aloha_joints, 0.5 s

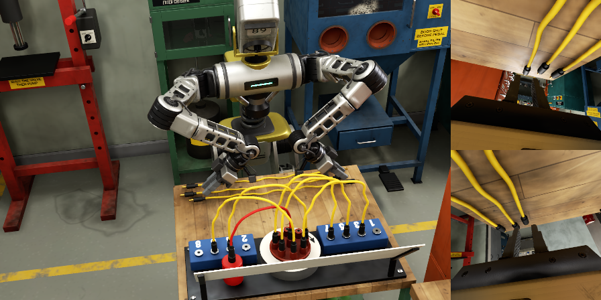R joints 106 27 -126 120 91 -103 3, 330 -244 49, -5 -70 -71, 100 -8 0, 24. L joints 111 15 -130 113 93 -96 -5, 365 208 49, 5 71 -71, -100 7 0, 24. Torso joints 410. Base. Camera 1681 -372 1168, -80 12 -58, 19 98 -6
[1.931, 0.270, -2.276, 1.977, 1.623, -1.678, -0.085, 0.21, 1.857, 0.466, -2.203, 2.090, 1.595, -1.797, 0.047, 0.22, 0.410, 0.000, 0.000, 0.000]

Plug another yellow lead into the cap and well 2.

[1.851, 0.331, -2.325, 1.976, 1.499, -1.649, -0.087, 0.21, 1.794, 0.515, -2.279, 2.084, 1.477, -1.741, 0.039, 0.22, 0.410, 0.000, 0.000, 0.000]
